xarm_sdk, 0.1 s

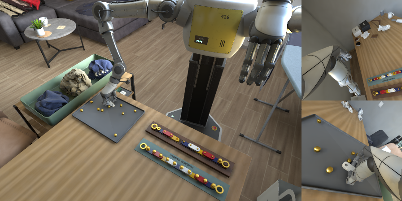R 380 -506 9, 1 0 -100, 89 -45 1, 8, tips 17 36 122, 18 71 123, 7 48 68, -11 46 61. L 580 127 582, 0 0 -100, -100 0 0, 104, tips 9 10 133, 25 -112 135, 6 -113 135, -11 -113 131. Base. Camera 1056 45 863, -66 -27 -71, -37 93 -1
right.set_servo_cartesian([380.0, -505.8, 9.3, 179.6, 0.1, 63.4])
right.set_gripper_position(63)
right.move_thumb(17.3, 35.7, 121.7)
right.move_index(17.8, 71.2, 123.2)
right.move_middle(7.0, 48.1, 68.3)
right.move_ring(-11.0, 46.4, 60.6)
left.set_servo_cartesian([580.4, 127.4, 582.1, 179.9, 0.1, -90.0])
left.set_gripper_position(850)
left.move_thumb(8.8, 10.0, 133.1)
left.move_index(24.9, -112.4, 134.9)
left.move_middle(6.5, -112.6, 135.3)
left.move_ring(-11.3, -113.2, 131.3)
base.move(0.0, 0.0, 0.0)

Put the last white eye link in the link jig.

right.set_servo_cartesian([379.0, -505.7, 12.1, 179.8, 0.0, 63.5])
right.set_gripper_position(0)
right.move_thumb(17.0, 42.6, 120.1)
right.move_index(18.7, 63.2, 121.3)
right.move_middle(7.0, 48.1, 68.2)
right.move_ring(-11.0, 46.7, 60.5)
left.set_servo_cartesian([580.3, 127.4, 582.1, 179.9, 0.0, -90.0])
